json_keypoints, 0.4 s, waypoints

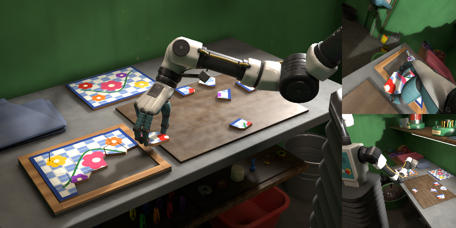R 540 -257 913, 5 9 -99, 58 81 11, 60, tips 15 11 125, 24 86 126, 6 85 125, -10 43 56, -22 41 51. Base. Camera 400 825 1599, 8 -87 -49, -100 -8 -1
{"arm": {"points": [533.7, -268.1, 1032.7, 516.9, -289.0, 909.0, 563.4, -224.5, 917.7], "thumb": [14.9, 10.5, 124.6], "index": [23.9, 85.8, 125.5], "middle": [6.1, 85.2, 125.5], "ring": [-9.8, 42.7, 56.0], "little": [-21.6, 41.3, 51.1]}, "base": [0.0, 0.0, 0.000]}

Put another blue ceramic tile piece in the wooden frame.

{"arm": {"points": [604.6, -213.7, 1024.3, 591.5, -223.8, 901.0, 643.8, -185.4, 909.7], "thumb": [15.5, 19.5, 124.2], "index": [23.4, 80.9, 125.5], "middle": [6.1, 81.5, 125.1], "ring": [-9.9, 42.1, 56.2], "little": [-20.9, 40.5, 52.0]}, "base": [-0.1, 0.0, 0.000]}
